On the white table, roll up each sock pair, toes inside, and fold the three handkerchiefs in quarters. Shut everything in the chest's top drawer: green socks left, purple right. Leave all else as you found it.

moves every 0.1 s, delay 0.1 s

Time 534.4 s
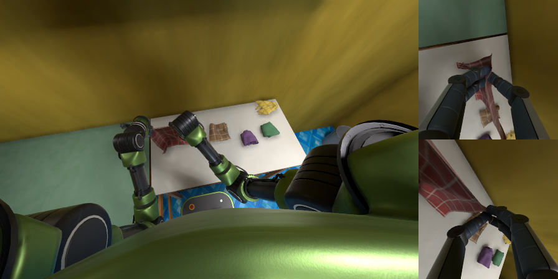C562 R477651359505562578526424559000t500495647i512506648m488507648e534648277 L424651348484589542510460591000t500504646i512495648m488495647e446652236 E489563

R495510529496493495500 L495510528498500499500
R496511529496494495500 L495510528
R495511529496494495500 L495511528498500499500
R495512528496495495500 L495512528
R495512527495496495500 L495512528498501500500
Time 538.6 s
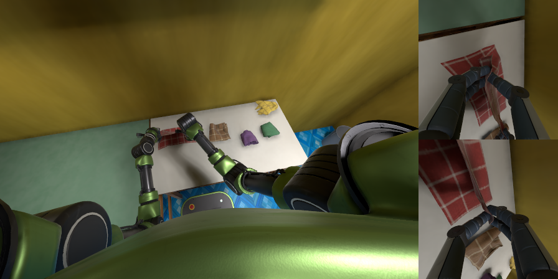C562 R475691368500576565503435576000t500495647i512506648m488507648e534647282 L422691357494587550513451586000t500504646i512495648m488495647e448651231 E489563

R504519483500498503500 L503519483
R504520485 L503519485504500500500
R503519487499499502500 L503520486503500500500
R503516490 L502517489503500500500
R502512492499499501500 L502513492
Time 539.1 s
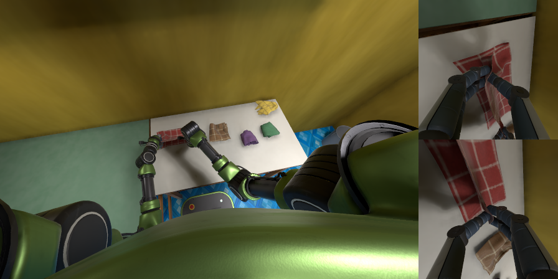C562 R476699362497576565504435576000t500495647i512506648m488507648e538649277 L423699352494584554513447584000t500504646i512495648m488495647e450650225 E489563

R501507495
L501503497501500500500
R501501499
hold
hold
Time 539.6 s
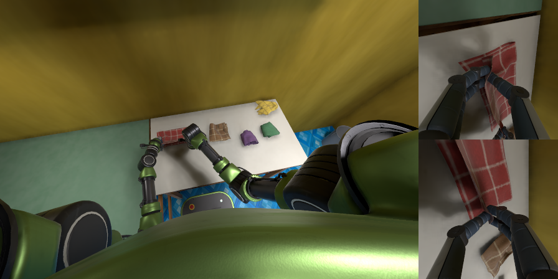C562 R476701361496576564504436577000t500495647i512506648m488507648e539649276 L423701350494583555513446583000t500504646i512495648m488495647e450650224 E489563

hold
Rt500510494i500491495m500492496 L500499500t500489494i500510495m500506497
Rt500498498i500502498m500502498 Lt500502498i500498498m500496499
Rt500487499i500515499m500513499 Lt500513499i500486499m500487500
R500499500t500481500i500518500m500516500 Lt500518500i500486499m500487500
Rt500482500i500516500m500514500 Lt500519501i500483500m500484501
Rt500490500i500508500m500508500 Lt500511500i500490500m500490500
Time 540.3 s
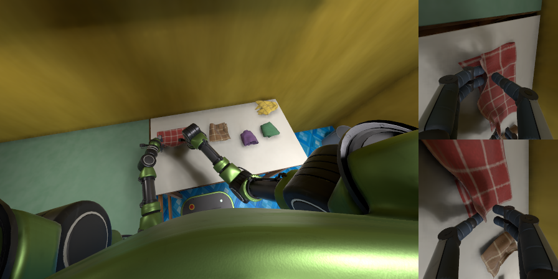C562 R476701361496576564504436577025t500479645i512521647m488521647e539649276 L423701351494583555513446583022t500520646i512482647m488482647e450650224 E489563

hold
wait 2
L500499500
R500499501
L500499501
R500499502
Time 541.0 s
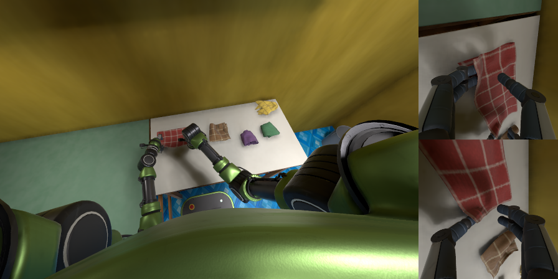C562 R476701362496576564504436577032t500475645i512524647m488524647e538649276 L423701351494583555513446583032t500525645i512476647m488476646e450650224 E489563

L500499501
R500499501
L500499500
L500499500
hold
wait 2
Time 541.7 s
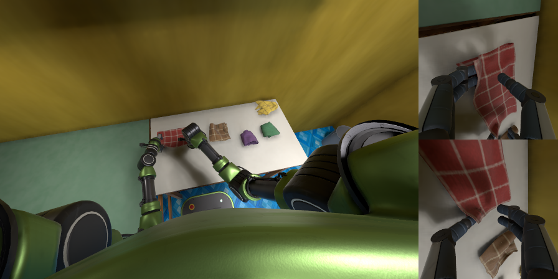C562 R476700362496576564504436577032t500475645i512524647m488524647e538649277 L423701351494583555513446583032t500525645i512476647m488476646e450650225 E489563

R502498497 L499497496
R504495494 L498495492
R508491489500500501500 L497491487
R510487486499501503500 L497487485500501500500
R513485486496504507500 L498484488498504501500
R513483489493506512500 L499482492495507501500
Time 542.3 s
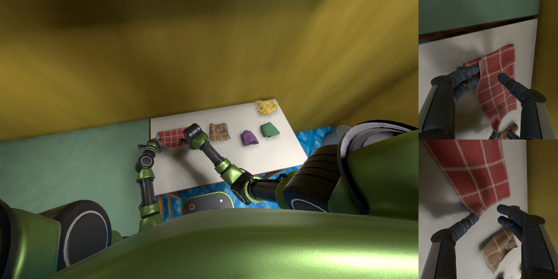C562 R479697359495577564506437577032t500475645i512524647m488524647e541650274 L422697347495583555514446583032t500525645i512476647m488476646e452650222 E489563

R514483491491508516500 L500481497494509502500
R514483493490509517500 L501481498493509502500
R515482494490509518500 L501481498493510502500
R515482495490509518500 L501480498492510502500
R516481496490509518500 L502479499493510502500
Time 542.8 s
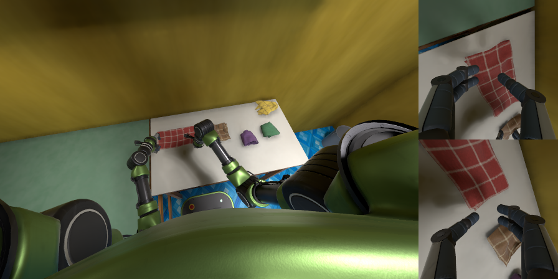C562 R485690355482583553531454583032t500475645i512524647m488524647e547651270 L422689346500589546528455585032t500525645i512476647m488476646e451650225 E489563

R515482498491509517500 L503479500493509502500
R513484499492508515500 L503482499494508502500
R510487500494506512500 L502485500495506501500
L501491499497504501500
R504496500498502504500
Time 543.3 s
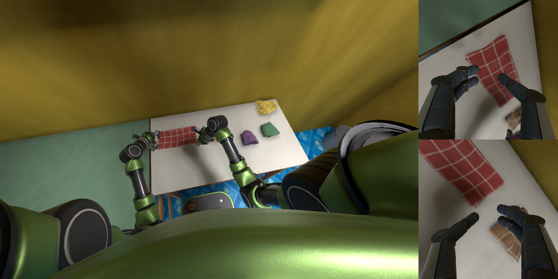C562 R488685355472584547545468583032t500475645i512524647m488524647e549651268 L423684346502592540536462585032t500525645i512476647m488476646e449651230 E489563

R502498499
hold
hold
hold
R502499500500500501500 L506499504499502500500t500498500i500502500m500501500
R503499500499500503500 L512499508498503501500t500495499i500505499m500504499
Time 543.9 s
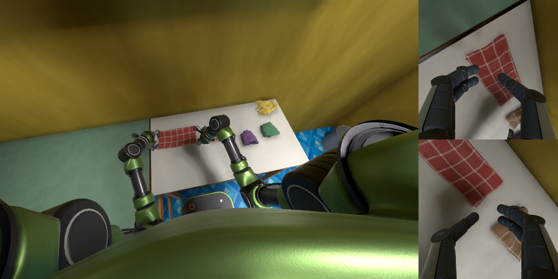C562 R489684355471584547546469583032t500475645i512524647m488524647e550651268 L423683346502592540537462585032t500525645i512476647m488476646e449651231 E489563

R507499500498500505500 L521499516496506501500t500499500i500502500m500501500
R509499501497500508500 L528499522495508502500
R512498502497501510500 L534498527494510503500i500499500
R513498502496501511500 L538499529493511503500i500499500
R513498502496501512500 L540498530493512504500
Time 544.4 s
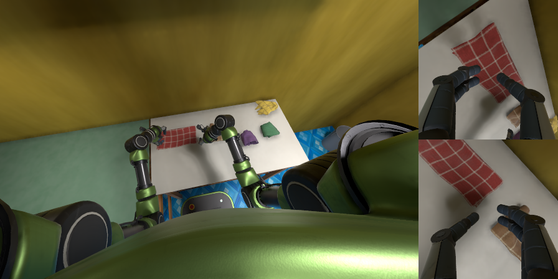C562 R493684356461582543550479584032t500475645i512524647m488524647e551651267 L435683356503595532549471582029t500524645i512478647m488477646e445652240 E489563

R513498501496501512500 L540499530492512503500
R513498501496501512500 L540499530492512504500
R513499501496501512500 L540499530492512504500
R513499502496501513500 L540498530492513504500
R513500502496501513500 L540499530492513503500
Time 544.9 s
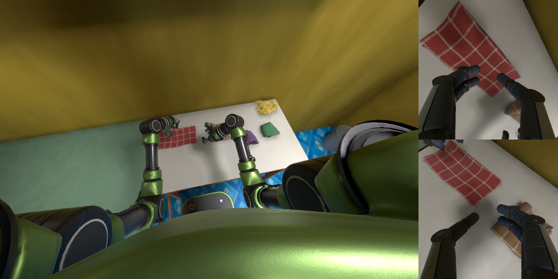C562 R497683357450577539553491584032t500475645i512524647m488524647e552651266 L449683367502598521562482576029t500524645i512478647m488477646e444650258 E489563

R513500502496502514500 L540502529493512503500
R512500502496502514500 L540507528493511503500
R511500503496502514500 L539513527494510503500
R510500503497502514500 L537517526494510503500
R510500504497503514500 L534523525494510503500
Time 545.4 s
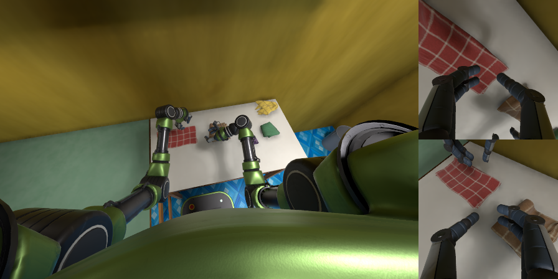C562 R501683358436568536555507583032t500475645i512524647m488524647e553651266 L465687379500599511574492567029t500524645i512478647m488477646e447644275 E489563

R510500503496503515500 L531528522494510503500
R508500503496503514500 L523534515495509503500
R506500502497502512500 L514537509497507502500
R504500502498501508500 L506534503
R502500500499501505500 L502527501
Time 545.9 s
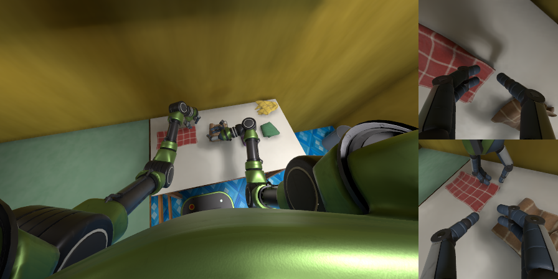C562 R504683359426557536555522581032t500475645i512524647m488524647e553651267 L473701385497600504581500558029t500524645i512478647m488477646e450638286 E489563

R501499500 L500516499500501500500
hold
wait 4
L499500499
R498499499
hold
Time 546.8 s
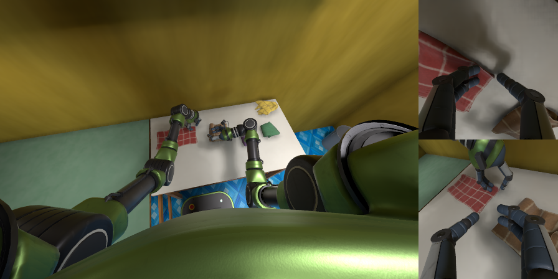C562 R504683360425556536555522580032t500475645i512524647m488524647e553651267 L473705385497600504582500558029t500524645i512478647m488477646e451638287 E489563

L499499499
hold
hold
hold
L501501499497500503500
L501502500494500505500
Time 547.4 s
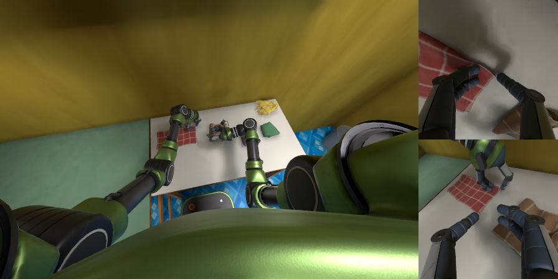C562 R504683360425556536555522580032t500475645i512524647m488524647e553651267 L473705385497600504582501558029t500524645i512478647m488477646e451637288 E489563

L501501500494500505500
L500500500
L500500499498499502500
R500499498
hold
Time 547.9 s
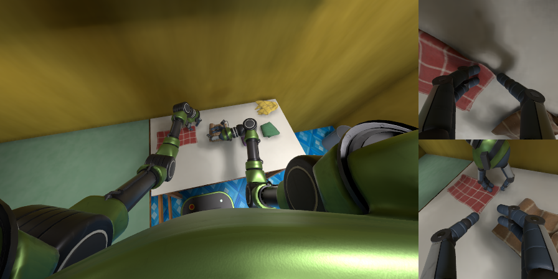C562 R504683359425556536555522580032t500475645i512524647m488524647e553651267 L473705385492600498581508558029t500524645i512478647m488477646e452635291 E489563

L500500499500500500500
Lt500499500
Lt500496500i500505500m500504500
L499500498499501500500t500496500
L498501497499501501500t500496500i500505500m500504500
L497501497t500495500i500505500m500504500
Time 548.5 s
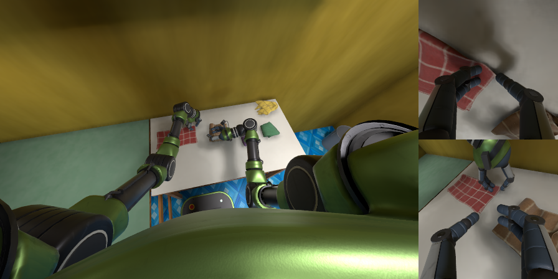C562 R504683359425556536555522580032t500475645i512524647m488524647e553651267 L473705385492600497581508558023t500521645i512482647m488481646e452635292 E489563

L497501497499500502500i500505500m500504500
L497501497t500495500i500505500m500504500
L496500496498500502500t500495500i500505500m500504500
Lt500495500i500505500m500504500
L496501496498500502500t500495500i500505500m500504500
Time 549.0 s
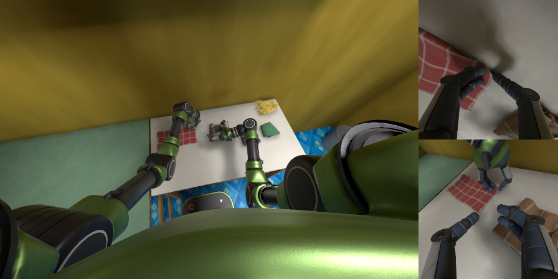C562 R504683359425556536555522580032t500475645i512524647m488524647e553651267 L472705384490599496581511557011t500516646i512489647m488486646e452634292 E489563

L496501497499500502500t500495500i500505500m500505500
L497500497499500502500t500495500i500506500
L498500498499500502500t500495500i500506500m500505500
L499500498499500502500t500495500i500506500m500505500
L499501499499500502500t500495500i500505499m500505500
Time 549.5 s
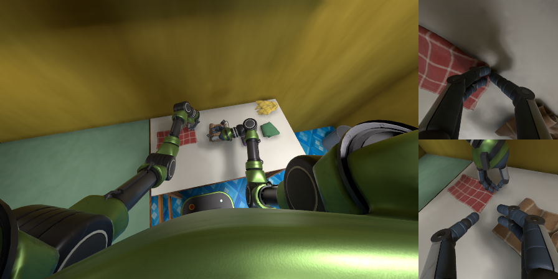C562 R504683359425556536555522580032t500475645i512524647m488524647e553651267 L472705384488599494581514557000t500510646i512495648m488493647e452634292 E489563

Lt500494500m500505500
Lt500493499i500503499m500505500
L499502499t500496498i500505498m500502499
Lt500491496i500510496m500506497
Lt500487494i500513495m500509496
Lt500486493i500514494m500510495
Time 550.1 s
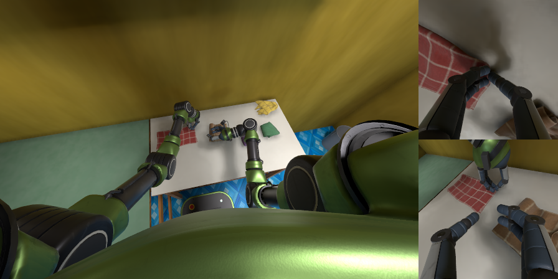C562 R504683360425556536555522580032t500475645i512524647m488524647e553651267 L472705384487599494581514557000t500508646i512495648m488496647e453634293 E489563

L499499499
L499495499500501500500m500509496
L499491499501503501500
L500487498501504501500
L500484498502505501500
L500482498502505501500
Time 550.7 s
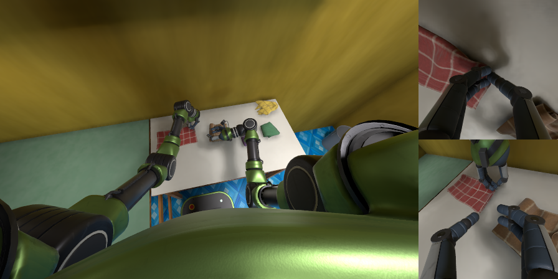C562 R504683359425556536555522580032t500475645i512524647m488524647e553651267 L472702384486599495583515554000t500507646i512497648m488497646e453634292 E489563

L500483499
L500488499501503500500
hold
L499497499500501500500
hold
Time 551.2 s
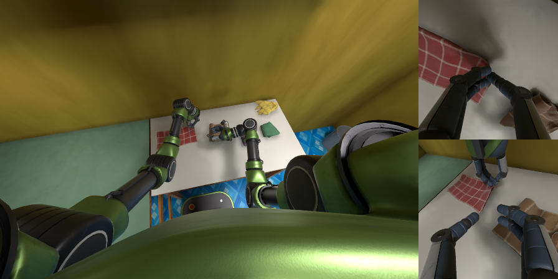C562 R504683359425556536555522580032t500475645i512524647m488524647e553651267 L472698384485599497585514551000t500507646i512497648m488497646e453635291 E489563

hold
L500499499
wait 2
L499497499
L499494498501502501500
L497489497503503501500
L497484496505505502500
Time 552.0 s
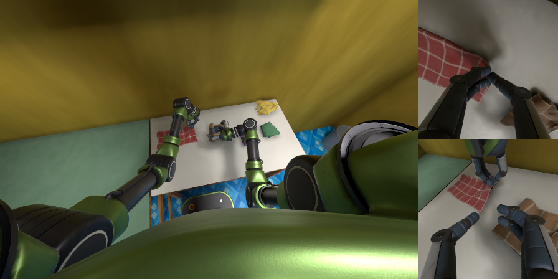C562 R504683359425556536555522580032t500475645i512524647m488524647e553651267 L471696384484599498585515550000t500507646i512497648m488497646e453636290 E489563

L495481496506506503500
L495479495506507503500
L494478495507507503500
L494477495507508503500
L493477494507507503500
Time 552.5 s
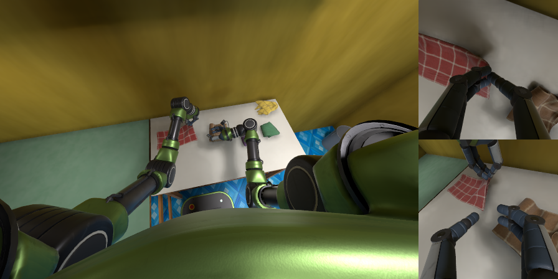C562 R504683359425556536555522580032t500475645i512524647m488524647e553651267 L469687382481598510590514542000t500507645i512497648m488497646e452639285 E489563

L493477494507507503500
L493478493507507502500
L493478493508506502500
L492479492508506501500
L492479491508506501500
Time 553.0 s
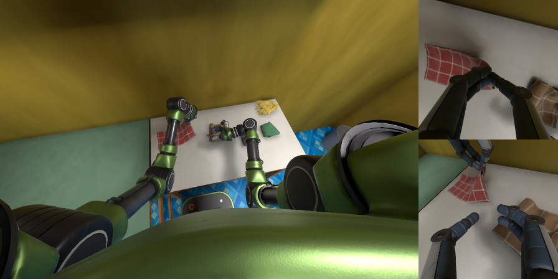C562 R504683359425556536555522580032t500475645i512524647m488524647e553651267 L466679380479595522593512535000t500507645i512497648m488497647e451642279 E489563

L492479491508506501500
L492480492507505501500
L493483493506504501500
L494487494505503501500
hold
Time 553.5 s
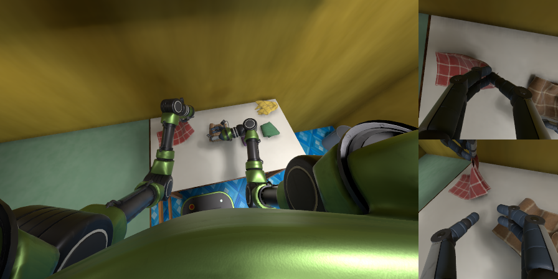C562 R504683359425556536555522580032t500475645i512524647m488524647e553651267 L464672378480593532595510530000t500507645i512497648m488497647e449645273 E489563

L498496497
hold
hold
hold
hold
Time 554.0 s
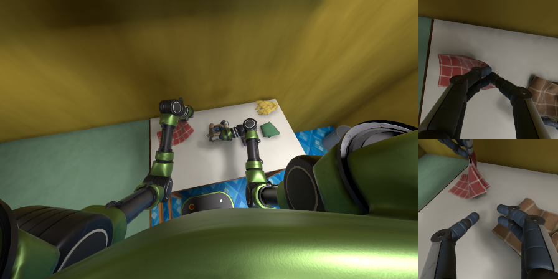C562 R504683359425556536555522580032t500475645i512524647m488524647e553651267 L463671378480592533595510530000t500507645i512497648m488497647e449645272 E489563

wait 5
L500499499
L500499498500501500500
L501499495
L502498490501502500500
L503498485501503499500
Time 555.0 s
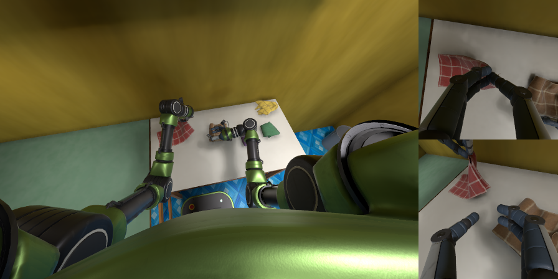C562 R504683359425556536555522580032t500475645i512524647m488524647e553651267 L464671377480592533595510529000t500507645i512497648m488497647e449645272 E489563

L503497481501505499500
L504497478500505499500
L504497477500505499500
L505497477500505499500
L504497478500505499500
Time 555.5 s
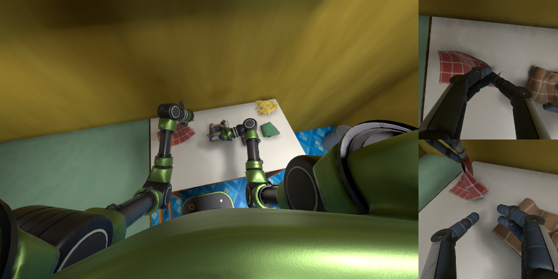C562 R504683359425556536555522580032t500475645i512524647m488524647e553651267 L465670370483592535597509524000t500507645i512497648m488497647e448648265 E489563

L504497478500505499500
L504497479500505499500
L503497481500504499500
L502498485500503499500
hold
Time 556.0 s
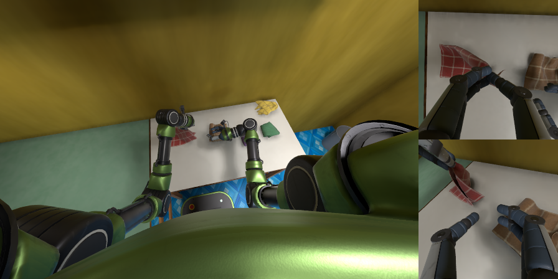C562 R504683360425556536555522580032t500475645i512524647m488524647e553651267 L467669362487592536598508517000t500506645i512498648m488497647e448649259 E489563

L501499495
hold
hold
hold
hold
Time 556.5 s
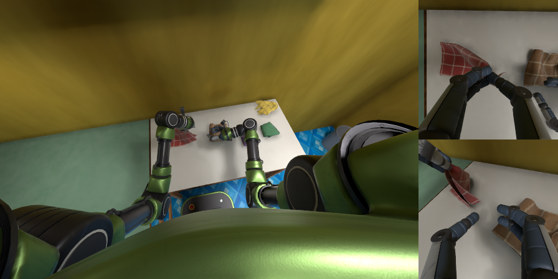C562 R504683360425556536555522580032t500475645i512524647m488524647e553651267 L467669360487593536598507516000t500506645i512498648m488497647e447649258 E489563

hold
hold
hold
hold
hold
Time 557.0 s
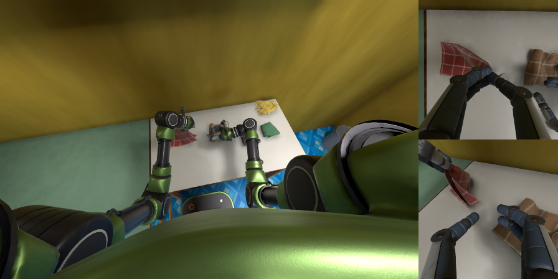C562 R504683360425556536555522580032t500475645i512524647m488524647e553651267 L467669360487593536598507516000t500506645i512498648m488497647e447649258 E489563

hold
hold
hold
hold
R497501500500498501500t500494500i500506500m500506500
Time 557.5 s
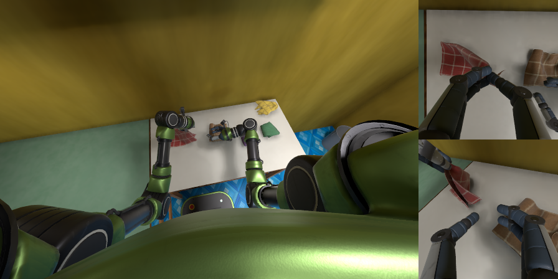C562 R504683360425556536555522580032t500475645i512524647m488524647e553651267 L467669360487593536598507516000t500506645i512498648m488497647e447649258 E489563

R494503500501497501500t500486500i500514500m500514500
R489505501501494503500t500482500i500518500m500518500
R485507501501492504500
R482509501502490505500
R480510501502489505500
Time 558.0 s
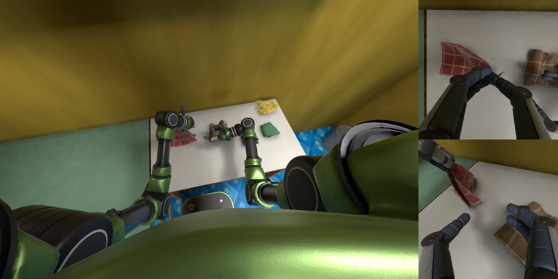C562 R500686360421553530548524585068t500457645i512542647m488542647e553651272 L467669360487593536598507516000t500506645i512498648m488497647e447649258 E489563

R479510500502488505500
R479510500502488505500
R479510499502488505500
R478509500502488505500
R478509499502490505500
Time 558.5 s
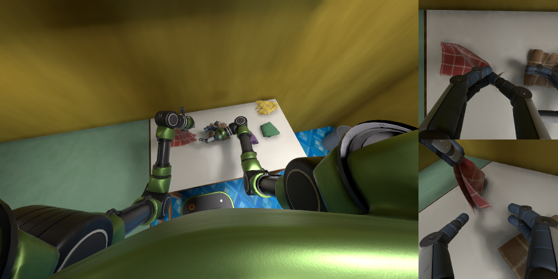C562 R491690360413546518531524592070t500456645i512543647m488543647e552649282 L467669360487593536598507516000t500506645i512498648m488497647e447649258 E489563

R478509498501491504500
R478508498501493504500
R478507498501494504500
R477506497501495503500
R477505496501496502500
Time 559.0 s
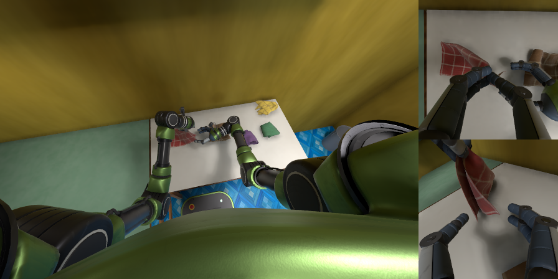C562 R482693359409540509520524595070t500456645i512543647m488543647e549647290 L468669360487593536598507516000t500506645i512498648m488497647e448649258 E489563

R477504495
R479502495
R482501495
R487500496
R492500497
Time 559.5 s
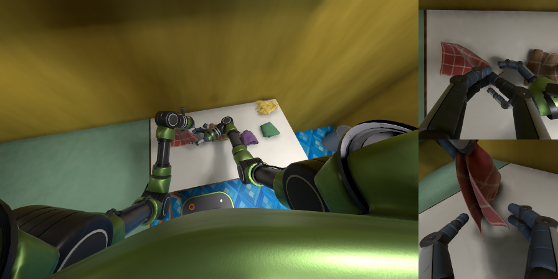C562 R474694358408540507518524595070t500456645i512543647m488543647e546646291 L468669360487593536598507516000t500506645i512498648m488497647e448649258 E489563

hold
hold
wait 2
R501498499t500505500i500495500m500495500
R503498498
R504498497t500505500m500495500
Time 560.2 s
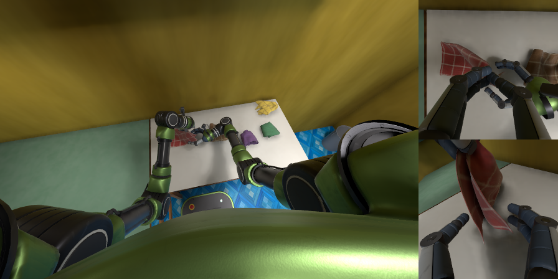C562 R473694357408540507518524595063t500459645i512540647m488540647e546646291 L468669360487593536598507516000t500506645i512498648m488497647e448649258 E489563

R504498496499500500500t500505500i500495500m500495500
R504499496t500505500i500495500m500495500
R503499496t500505500i500495500m500495500
R503499496t500505500i500495500m500495500
R503499496t500505500i500494500m500495500
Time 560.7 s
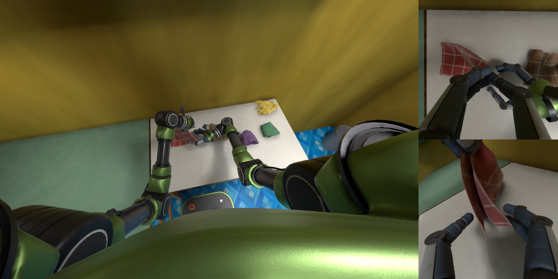C562 R475694356408540507518525595050t500466645i512533647m488533647e547647290 L468669360487593536598507516000t500506645i512498648m488497647e448649258 E489563

R504499496t500505500i500494500m500495500
R504499496t500505500i500494500m500495500
R504499496t500505500i500494500m500495500
R504499496t500505500i500494500m500495500
R504499496t500505500i500494500m500495500
